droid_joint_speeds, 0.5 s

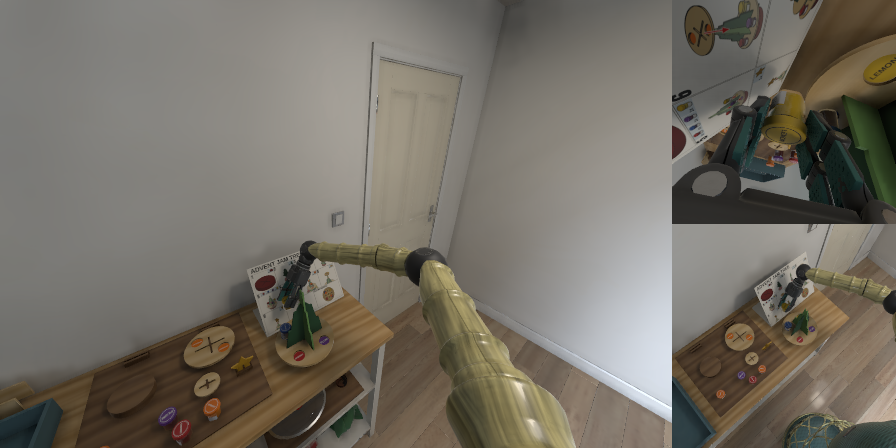R joints 85 40 80 69 -52 -71 -87, 881 -210 152, -15 56 -82, -96 -26 0, 42. Torso joints 806. Camera 133 -44 830, 81 -43 -40, -47 -88 0

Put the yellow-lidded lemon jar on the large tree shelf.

[-0.02, 0.27, -0.04, 0.27, -0.03, -0.01, -0.14, 0.73, 0.000]
